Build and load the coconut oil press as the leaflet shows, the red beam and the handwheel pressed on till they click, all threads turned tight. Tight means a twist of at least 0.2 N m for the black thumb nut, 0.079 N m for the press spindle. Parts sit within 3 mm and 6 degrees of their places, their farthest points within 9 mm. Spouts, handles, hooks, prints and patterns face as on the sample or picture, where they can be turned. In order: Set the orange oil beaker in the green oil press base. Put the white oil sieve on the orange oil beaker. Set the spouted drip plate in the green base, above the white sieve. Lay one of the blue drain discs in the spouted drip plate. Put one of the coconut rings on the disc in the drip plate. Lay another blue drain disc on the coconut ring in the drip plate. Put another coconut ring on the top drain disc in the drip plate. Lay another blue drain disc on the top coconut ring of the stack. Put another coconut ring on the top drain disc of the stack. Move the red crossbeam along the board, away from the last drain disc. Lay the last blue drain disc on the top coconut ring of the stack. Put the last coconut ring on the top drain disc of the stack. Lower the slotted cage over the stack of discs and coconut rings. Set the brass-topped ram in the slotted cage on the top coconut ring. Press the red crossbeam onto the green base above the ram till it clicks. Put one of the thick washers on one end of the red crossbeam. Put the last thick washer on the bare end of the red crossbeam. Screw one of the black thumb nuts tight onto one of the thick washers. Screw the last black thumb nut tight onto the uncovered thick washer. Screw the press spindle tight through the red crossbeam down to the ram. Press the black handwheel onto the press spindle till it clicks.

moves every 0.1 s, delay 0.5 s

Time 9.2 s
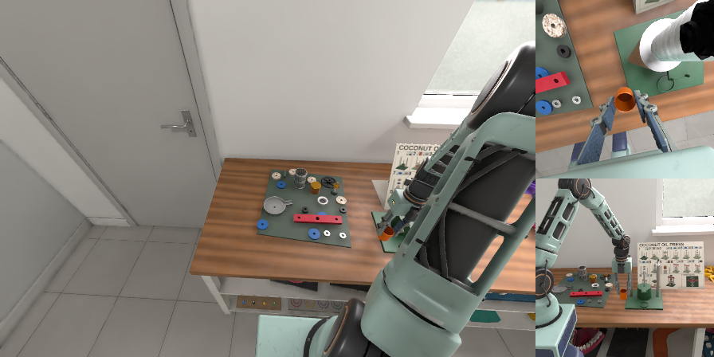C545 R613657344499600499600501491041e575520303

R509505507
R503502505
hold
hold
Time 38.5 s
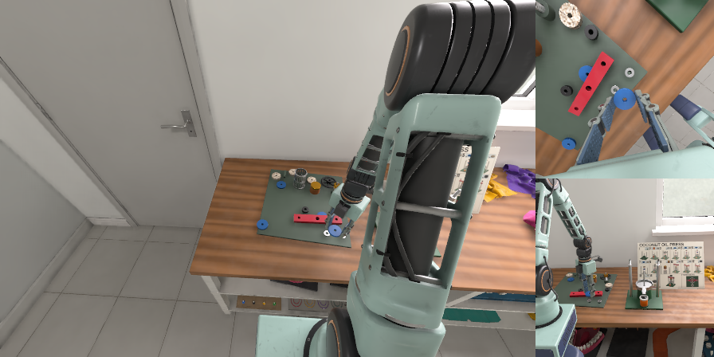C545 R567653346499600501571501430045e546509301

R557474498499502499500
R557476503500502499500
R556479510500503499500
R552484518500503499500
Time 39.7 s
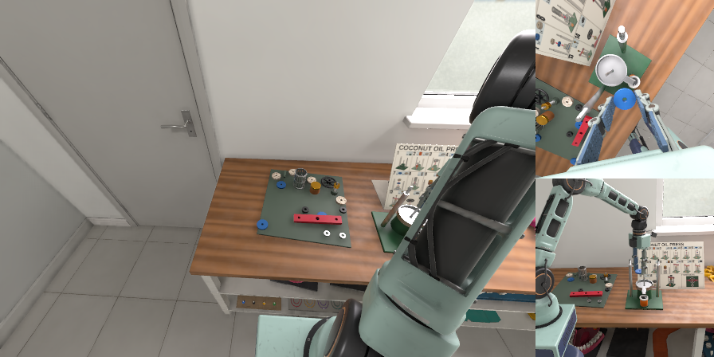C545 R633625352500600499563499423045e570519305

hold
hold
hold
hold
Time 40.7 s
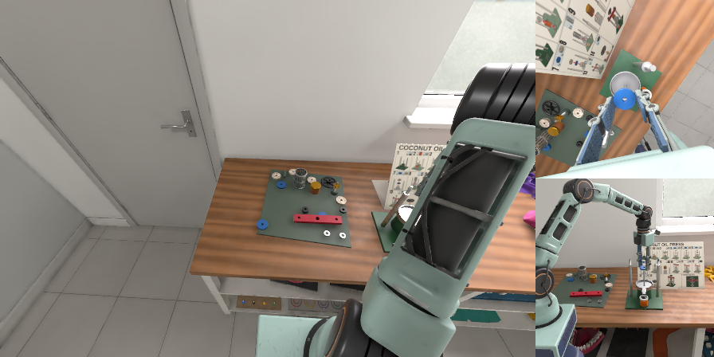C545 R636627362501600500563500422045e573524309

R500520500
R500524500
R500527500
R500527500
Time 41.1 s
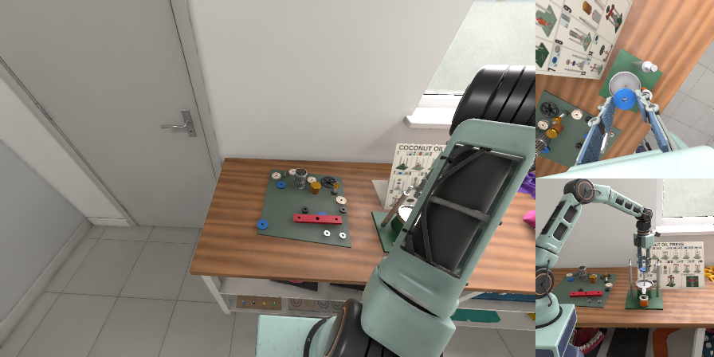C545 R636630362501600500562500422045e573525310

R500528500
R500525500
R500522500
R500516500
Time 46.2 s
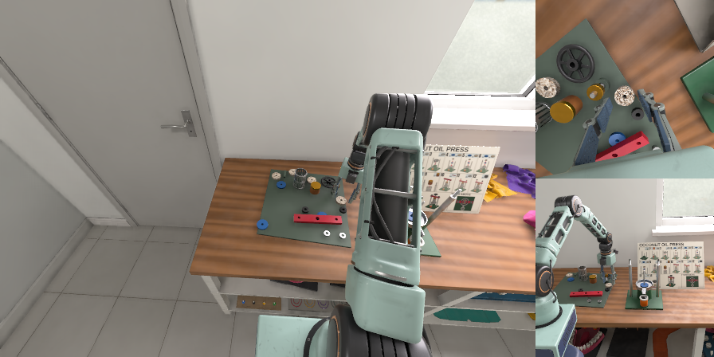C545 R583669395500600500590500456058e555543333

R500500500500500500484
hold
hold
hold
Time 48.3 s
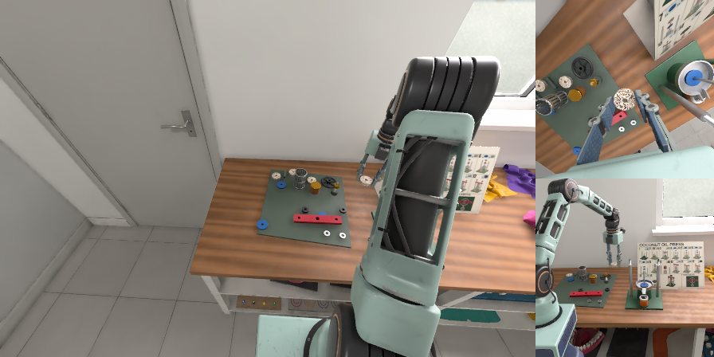C545 R599628387500600501589500454044e557523317

R539484477
R534497478499501500500
R529509480
R523523483
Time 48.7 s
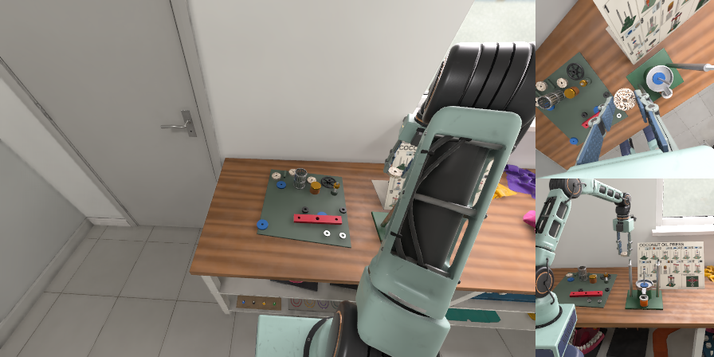C545 R615610377500600501588500453044e563519309

R518533485
R511535489
R506533493
R503526495500501499500
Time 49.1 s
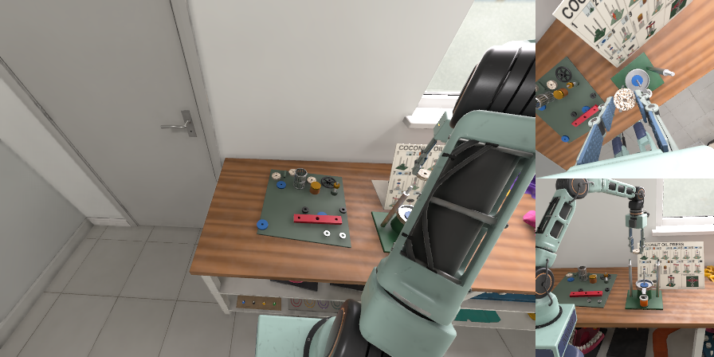C545 R630608368500600500588500452044e570520307

R501516497
R500506499
hold
R500500500
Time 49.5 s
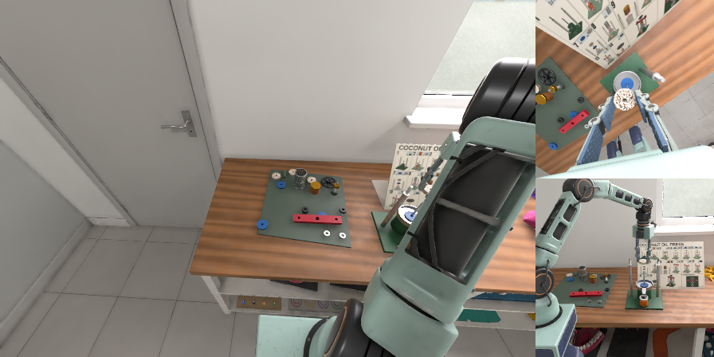C545 R636622363500600500588500452044e574523308

hold
hold
hold
hold
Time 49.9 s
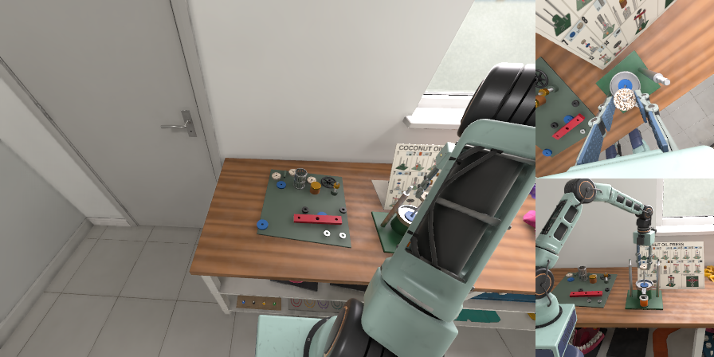C545 R636627362500600500588500452044e574524308

R500504500
R500508499
R500511499
R500512500
R500518501
R500524500
R500529500
R500530500
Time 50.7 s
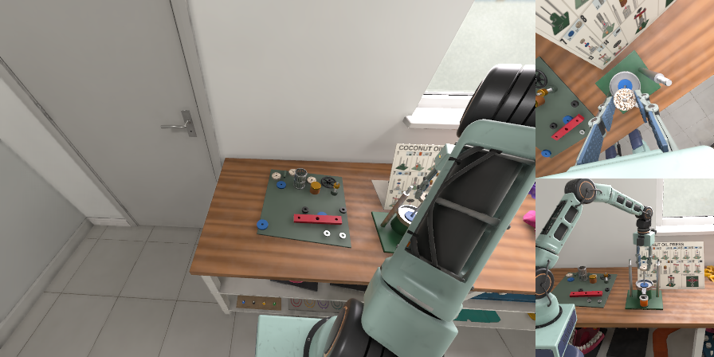C545 R636629362500600500588500452044e575525309

R500529500
R500526500
R500519500
R500511500
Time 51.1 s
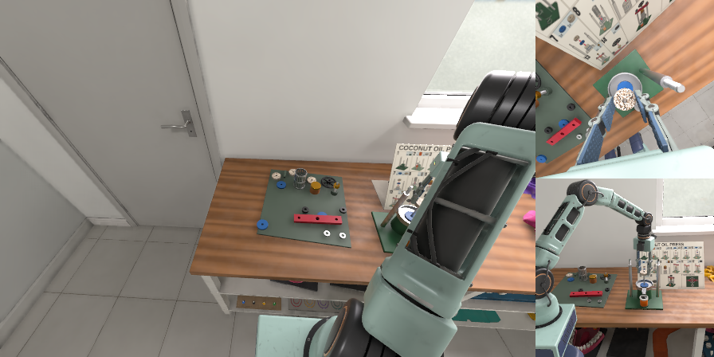C545 R636638362500600500588500452044e577528311

R500505500
hold
hold
R500501500500500500510
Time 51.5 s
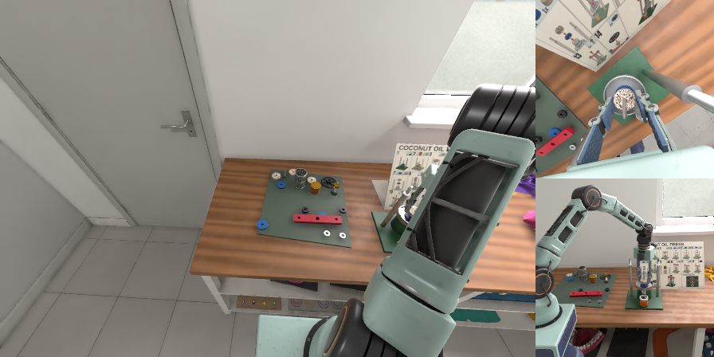C545 R636650362500600500588500452044e579533314

hold
hold
hold
R500496500
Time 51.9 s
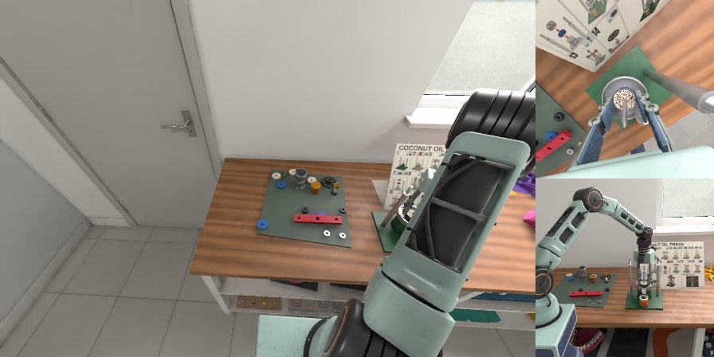C545 R636652362500600500588500452044e580534314

R500491500
R499489495
R498492486
R493495475
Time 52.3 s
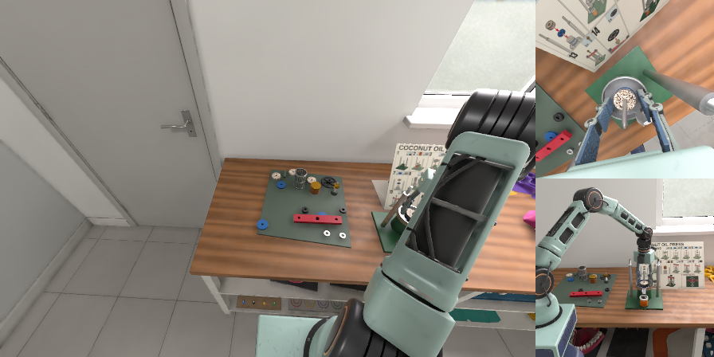C545 R636652362500600500588500452054e580534314

R485494466
R474494463500499500500
R463495466
R452498474
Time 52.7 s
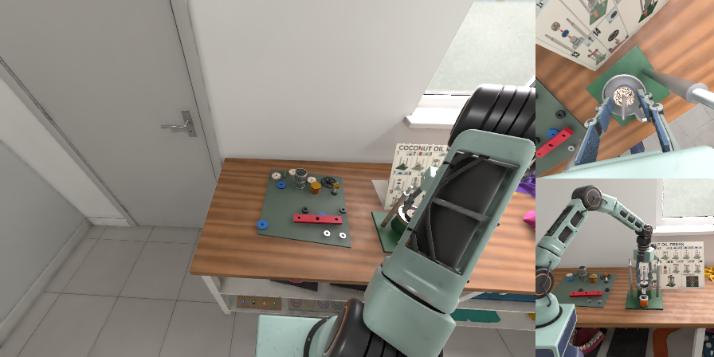C545 R636648359500600500588500452054e579530312

R444500481499499501500
R440502488
R439504494499499501500
R438505499499499500505
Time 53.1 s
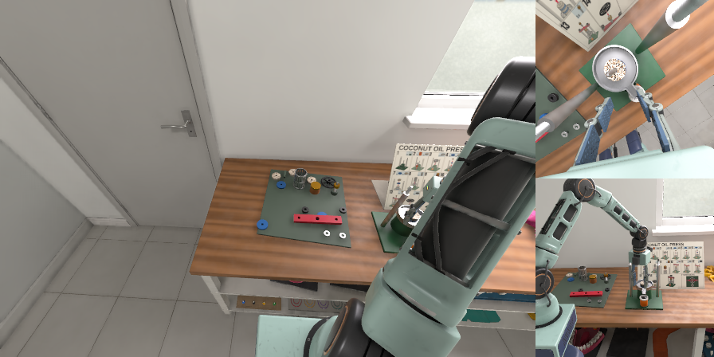C545 R625646344501600501588500453054e572519303

R438505503500499500500
R439505507500499501500
R440506509
R439507511499499501500
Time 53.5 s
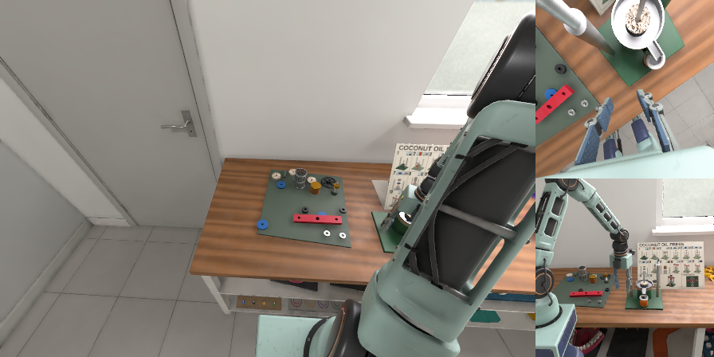C545 R600647339500600501589500454054e559510298

R439508512500498501500
R439508514
R440508515500499501500
R441508517
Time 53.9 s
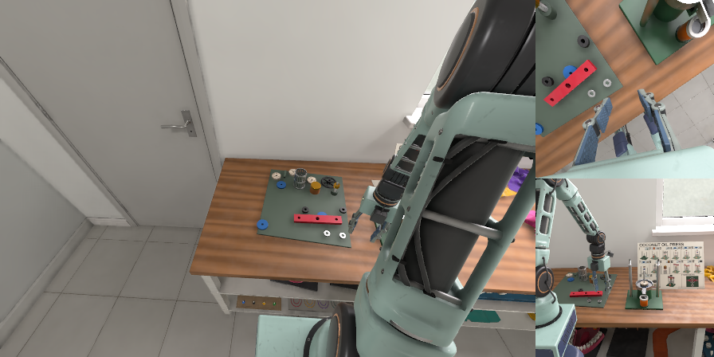C545 R573649341501600501589500455059e547507297

R441509517500499501500
R441510518
R442510519500499500500
R443511520
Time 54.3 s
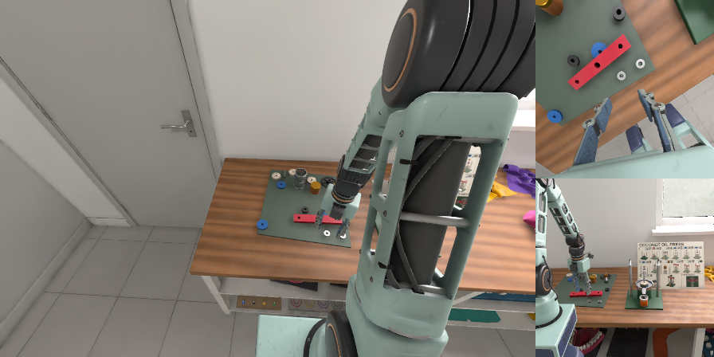C545 R547653347501600501590500457059e536508301

R443512520501499501500
R449512518
R458511515500499501500
R470509512
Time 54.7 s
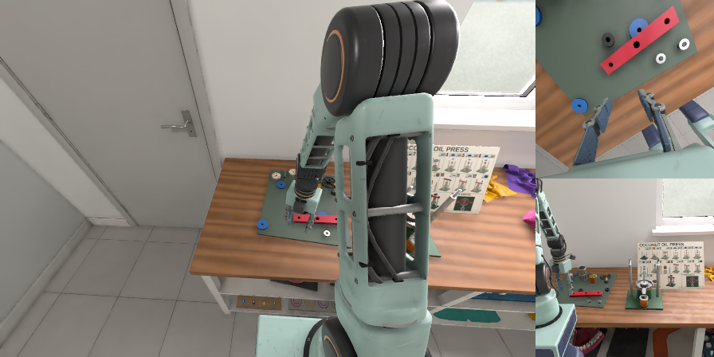C545 R521657355501600500591499458059e522513307

R482508508
R492506504
hold
hold
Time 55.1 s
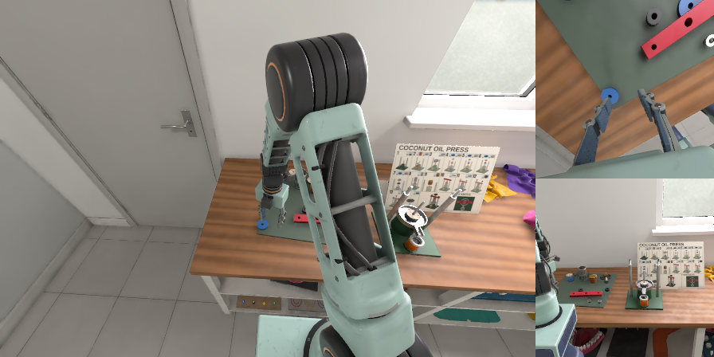C545 R500662363501600500591499459059e510520312

hold
hold
hold
hold
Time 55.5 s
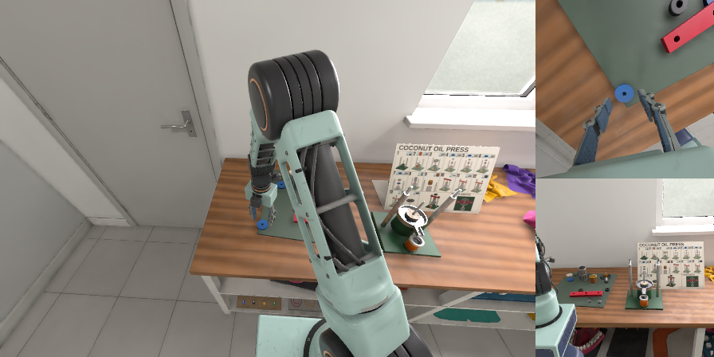C545 R494665365500600500591500459059e507523314

hold
R500505500
R500510500
R500514501
R500516501
R500514501501500500500
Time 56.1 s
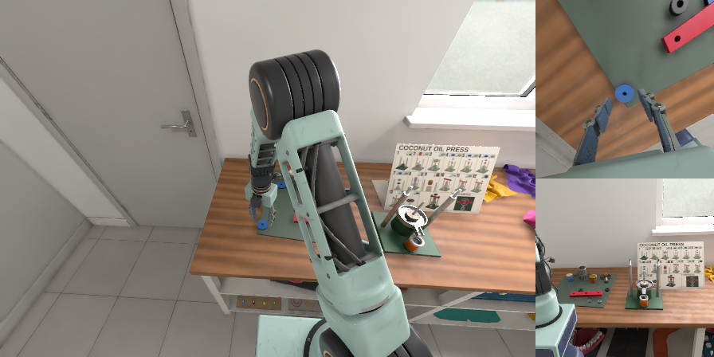C545 R494664365500600500591500459059e507523314

R500509500
R500504500
hold
hold
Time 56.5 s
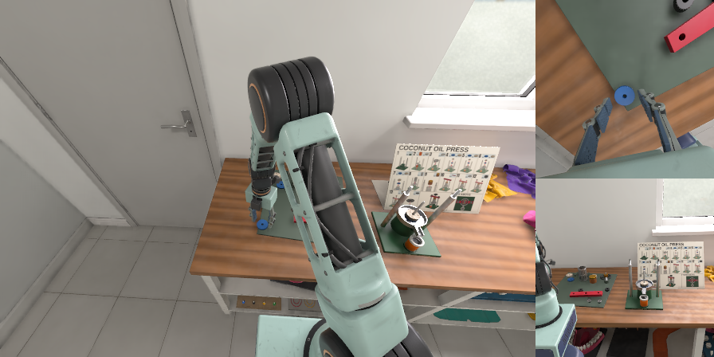C545 R494670365500600500591500459059e506527318

R500500500500500500482
hold
hold
hold
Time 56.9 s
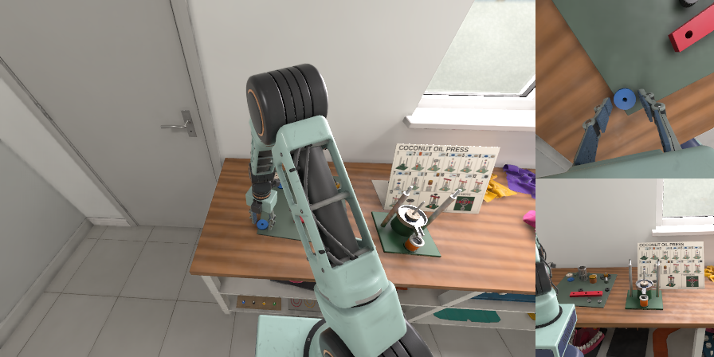C545 R494673365500600501591500459059e506528319

hold
hold
hold
hold
R500493500
